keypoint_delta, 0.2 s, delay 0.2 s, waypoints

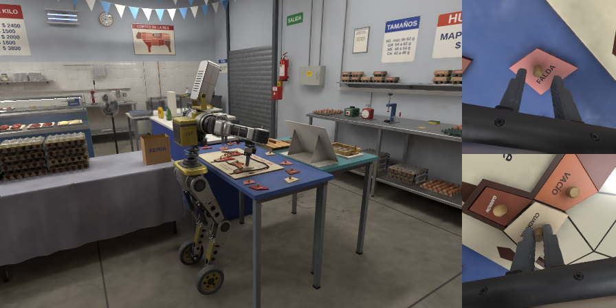R 93 577 1778, -13 99 3, 23 0 97, 12. L -69 575 2360, 0 100 0, -52 0 -85, 34. Base. Camera 629, -1 27 96, 100 2 0

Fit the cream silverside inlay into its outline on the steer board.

R501501500504500511498501487 L500503501500501502500500502 B500500500
